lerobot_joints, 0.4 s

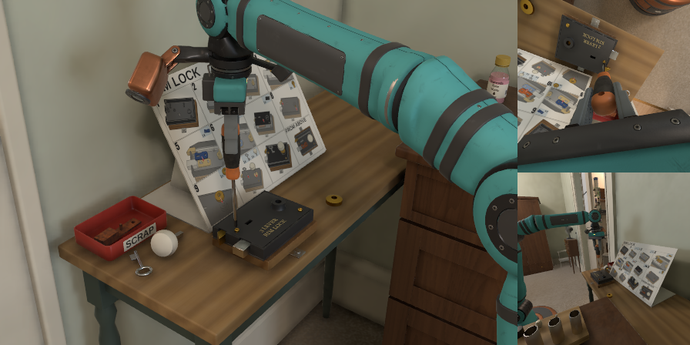R joints -13 6 81 0 92 -52, 702 152 230, 1 0 -100, -91 42 -1, 31. Base. Camera -200 497 725, 79 -35 -50, -40 -92 1
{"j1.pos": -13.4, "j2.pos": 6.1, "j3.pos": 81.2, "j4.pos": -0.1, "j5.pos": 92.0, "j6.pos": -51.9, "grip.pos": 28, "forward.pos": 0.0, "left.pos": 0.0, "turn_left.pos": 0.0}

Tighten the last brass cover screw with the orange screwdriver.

{"j1.pos": -13.4, "j2.pos": 5.6, "j3.pos": 82.3, "j4.pos": 0.2, "j5.pos": 91.8, "j6.pos": -111.0, "grip.pos": 0, "forward.pos": 0.0, "left.pos": -0.2, "turn_left.pos": 0.0}
